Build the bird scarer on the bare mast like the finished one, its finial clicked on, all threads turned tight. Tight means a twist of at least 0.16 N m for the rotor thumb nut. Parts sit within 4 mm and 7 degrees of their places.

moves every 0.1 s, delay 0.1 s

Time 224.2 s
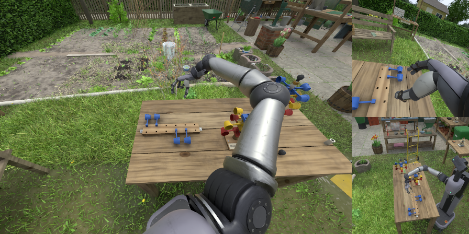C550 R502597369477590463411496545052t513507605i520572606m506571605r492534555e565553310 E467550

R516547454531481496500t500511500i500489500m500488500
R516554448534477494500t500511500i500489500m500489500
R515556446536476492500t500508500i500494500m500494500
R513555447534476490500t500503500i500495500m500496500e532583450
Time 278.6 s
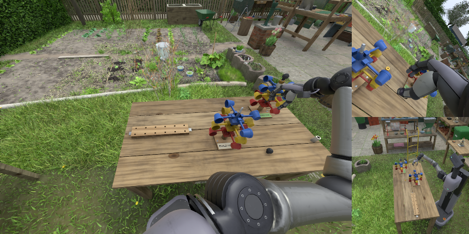C550 R603582339494600502495497600041t513513605i520566605m506566605r492534555e599581255 E467550

B473439476
B472438475
B472438475
B473441476
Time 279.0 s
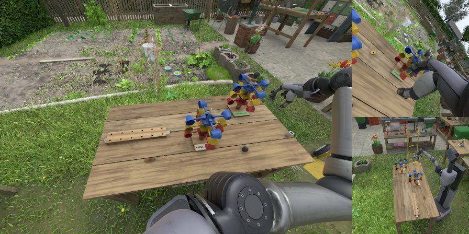C550 R603583339494600502495497600041t513513605i520566605m506566605r492534555e599581255 E467550

B475444478
B478450480
B481458483
B485467487
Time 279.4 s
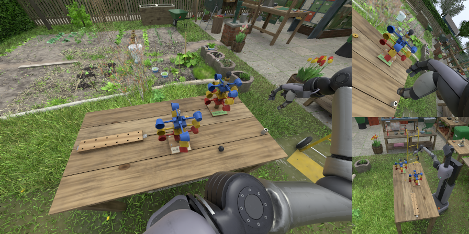C550 R602583339494600502495497600041t513513605i520566605m506566605r492534555e597581255 E467550

B490477491
B495487495
hold
hold
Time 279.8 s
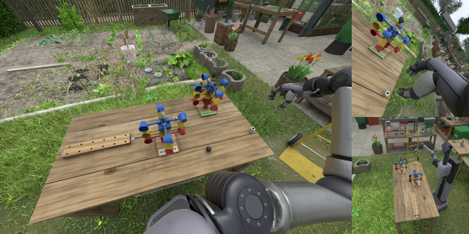C550 R602582339494600502495497600041t513513605i520566605m506566605r492534555e594581255 E467550

hold
hold
hold
hold
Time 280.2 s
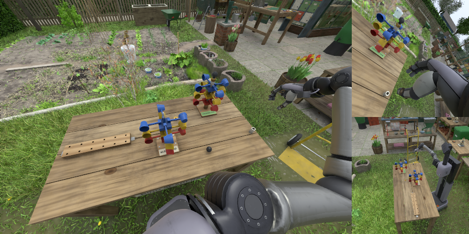C550 R603582339494600502495497600041t513513605i520566605m506566605r492534555e595581256 E467550

hold
hold
R501506502500499500500
R504516504500498499500
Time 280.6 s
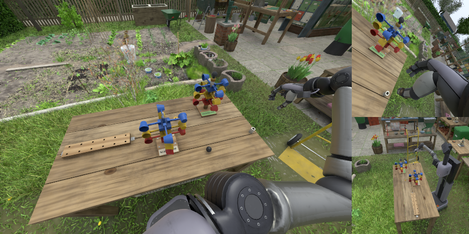C550 R602582339494600502495497600041t513513605i520566605m506566605r492534555e595581256 E467550

R510533508500496498500
R514549512499494498500
R519562516499492497500
R521571518499491497500e497515507
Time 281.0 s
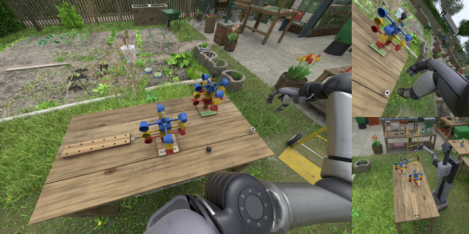C550 R606593342495600502490498600041t513513605i520566605m506566605r492534555e595584255 E467550

R523575519499491497500e496516512
R522576519500491497500e495517516
R519573516500492497500e495515517
R515569512500494497500e495514515
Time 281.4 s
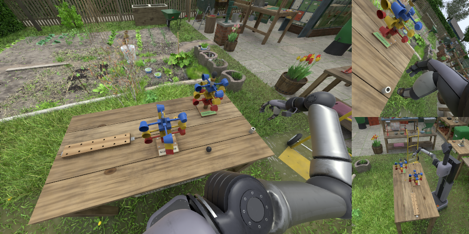C550 R613616348498600500481499598041t513513605i520566605m506566605r492534555e593589259 E467550

R509561507e495514511
R504553504e494515506
R501543501
R499533500
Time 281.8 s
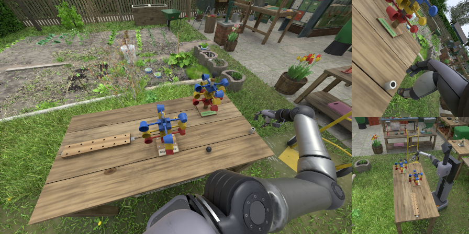C550 R616635350500600500476500597041t513513605i520566605m506566605r492534555e592593262 E467550

R499520500
hold
hold
R498500500
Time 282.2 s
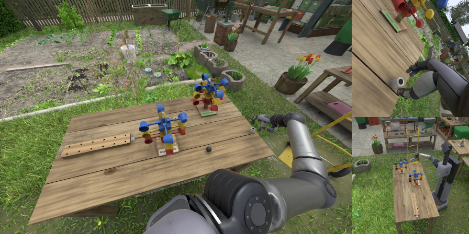C550 R617642350500600500477500597041t513513605i520566605m506566605r492534555e591595262 E467550

hold
hold
R498506500t500503500i500497500m500497500
R498512501t500505500i499498500m500498500
R498518501t500503500i500497500m500497500
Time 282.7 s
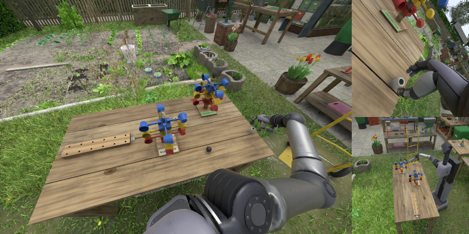C550 R616643350500600500477500597038t513514605i520564605m506565605r492534555e591595262 E467550

R498518501t500504500i500498500
R498514500499500499500t500500499i500499500
Rt500499500
Rt500499500
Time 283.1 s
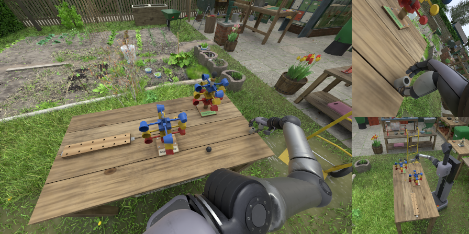C550 R616648350500600500477500597033t513517604i520562605m506563605r492534555e591596263 E467550

Rt500503500i500496500m500496500
Rt500505500i500495500
Ri500495500m500495500
Rt500504500i500495500m500495500
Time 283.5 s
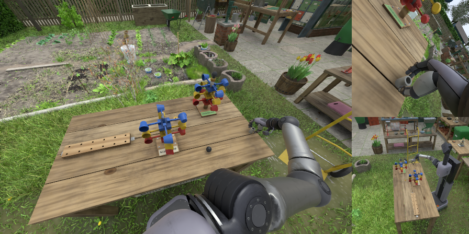C550 R616649350500600500477501597027t513519604i520559605m506559605r492534555e591596263 E467550

Rt500504500i500495500m500495500
Rt500504500i500495500m500495500
Rt500504500i500495500m500495500
Rt500499500i500495500m499500500
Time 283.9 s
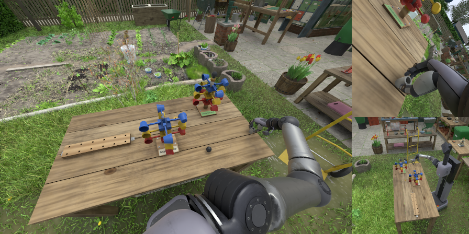C550 R616649350500600499477501597019t513522605i520553606m506554605r492534555e591596263 E467550

Rt500503499i500498499m500499499
Rt501510497i499497498m500497498r500500498
Rt501515496i499496498m500494498
Rt501511498i499497499m500496499r500500497
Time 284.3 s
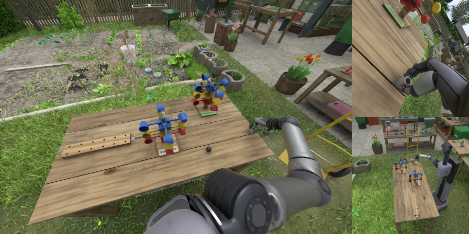C550 R616649350500600499477501597017t513523604i520552605m505554605r492534554e591596263 E467550

R499498500t500509498i499496499m500495499
R499494500m500495498r500500498
R499488500r500500498
R499478500e501496497
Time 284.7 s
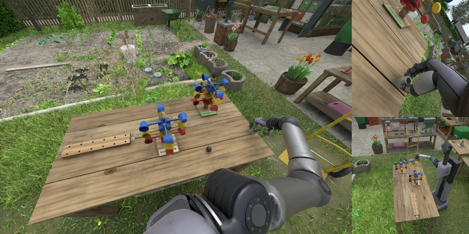C550 R616648350500600499477501597016t513524604i520552605m506554605r492534552e591596263 E467550

R499471500r500500498
R499471500
R499476500r500500498
R499484500
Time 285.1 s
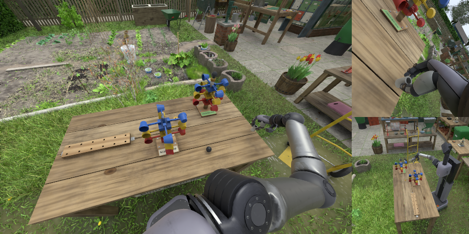C550 R616640350500600500477500597016t513524604i520552605m506554605r492534550e592594262 E467550

hold
Rr500501499
hold
hold
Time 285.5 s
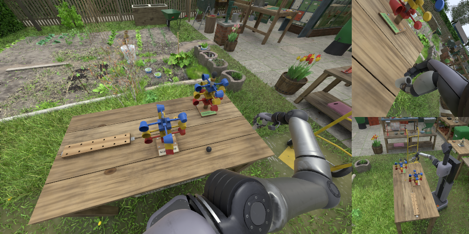C550 R616637350500600500477501597016t513524604i520552605m506554605r492534548e592593262 E467550

R497491499
R494482499500499500500r500501499
R481473498500497500500
R466467497500494500500e502496489
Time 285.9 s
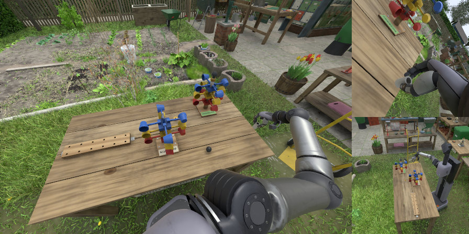C550 R615633350500600500476501597016t513524604i520552605m506554605r492535547e592592261 E467550

R446465496501491500500e502498485
R432464494501489500500e501499485
R424465493500487500500t501510497m499494498r500501500e501498488
R421465493500486500500t501511497i500495499
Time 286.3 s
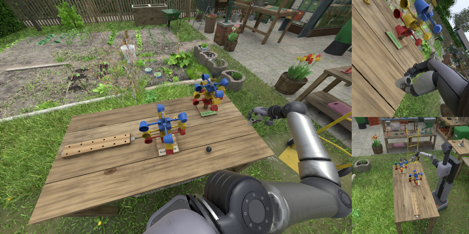C550 R597623349501600501466500594016t513524604i520552605m505554605r492536547e593591256 E467550

R419465493500486500500t501513496i499494498m499493497
R419464494500486500500
R419464494500486500500t501513496i499494498m500492497
R419463494500486501500e501491521
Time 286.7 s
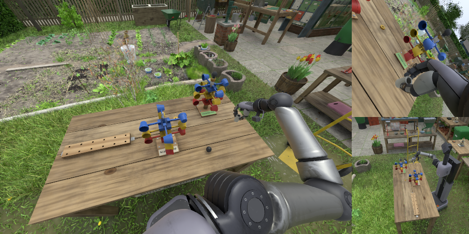C550 R569610347501600501451500587015t513525604i520551605m504553605r492536547e594588257 E467550

R419464495500487501500e500489528
R419463495500487500500e498488535
R420463495500487500500
R420462495501486500500
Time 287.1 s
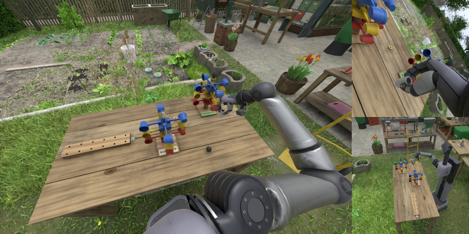C550 R548601346501600501440500580015t513525604i520551605m505553605r492536547e593584267 E467550

R420463495501486500500
R419463495501486500500
R419464495501486500500
R419464495501485500500
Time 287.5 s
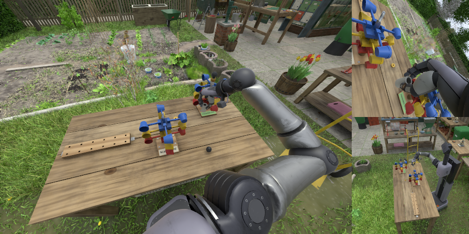C550 R520588345501600502428499569015t513525604i520551605m505553605r492536547e590577283 E467550

R418466494500484500500
R420468493500484500500
R426473490500486500500
R436480486501489500500t499513497m500492497
